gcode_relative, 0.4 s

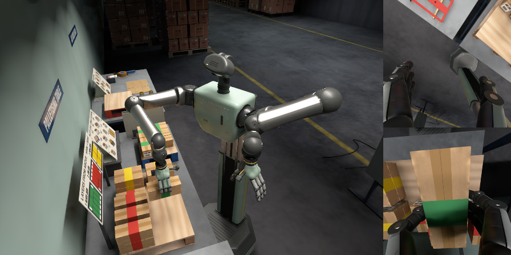R 462 -81 343, 0 0 -100, 47 88 0, 66, tips 0 -44 145, 23 40 147, 0 40 147, -23 40 147. L 332 356 550, 0 0 -100, 0 -100 0, 126, tips 0 76 145, 23 -74 147, 0 -74 147, -23 -74 147. Base. Camera 1024 720 1364, -59 -59 -55, -69 72 -3

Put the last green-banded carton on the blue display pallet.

T1 G91 G1 X-18.5 Y-108.5 Z5.8 A0.0 B0.0 C0.0 S51.5
T2 G91 G1 X0.2 Y-1.1 Z0.3
